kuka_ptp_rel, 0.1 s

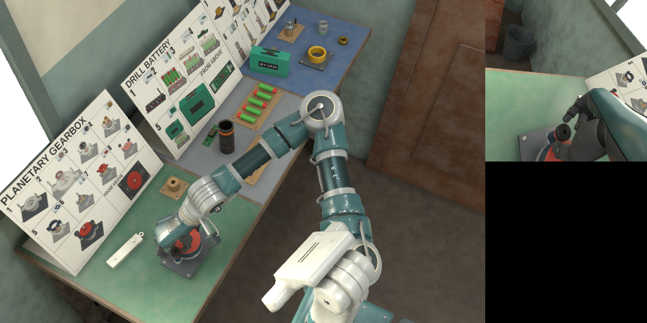R joints 118 56 -128 122 -99 34 -158, 476 -101 88, 1 1 -100, 67 74 1, 19, tips 15 23 124, 15 71 125, 7 43 74, -10 40 66, -22 39 59. Torso joints 668. Base. Camera 38 311 1265, 29 -51 -81, -88 -47 -2

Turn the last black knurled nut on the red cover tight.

GRIP(18.1)
